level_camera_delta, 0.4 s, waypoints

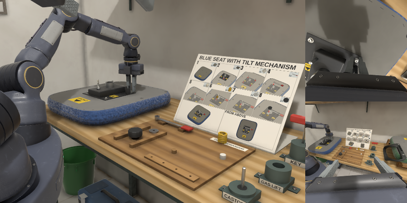R -61 -25 376, 43 41 80, 89 -5 -45, 110. L -101 304 1281, 0 100 0, 92 0 -38, 14. Base. Camera 391, 0 28 96, 100 0 0

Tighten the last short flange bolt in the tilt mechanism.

R500500500 L496500499501404500486 B500500500
